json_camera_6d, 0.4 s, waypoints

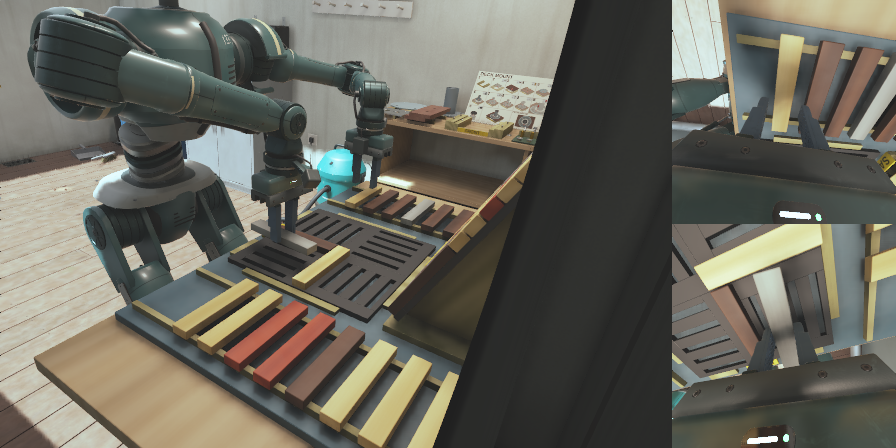R -99 14 789, -6 90 44, -62 31 -72, 27. L 72 -109 1060, -7 90 42, 78 31 -54, 42. Base. Camera 436, 6 -90 -43
{"right": {"position": [-0.099, 0.014, 0.789], "rotation": [0.782, 0.315, -0.538, -0.620, 0.310, -0.720], "gripper": 0.027}, "left": {"position": [0.072, -0.109, 1.060], "rotation": [0.617, -0.295, 0.730, 0.784, 0.312, -0.537], "gripper": 0.042}, "base": [0.000, 0.000, 0.000]}

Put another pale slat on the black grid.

{"right": {"position": [-0.098, 0.019, 0.794], "rotation": [0.837, 0.286, -0.465, -0.543, 0.338, -0.769], "gripper": 0.019}, "left": {"position": [0.075, -0.109, 1.066], "rotation": [0.539, -0.331, 0.774, 0.839, 0.284, -0.463], "gripper": 0.042}, "base": [0.000, 0.000, 0.000]}
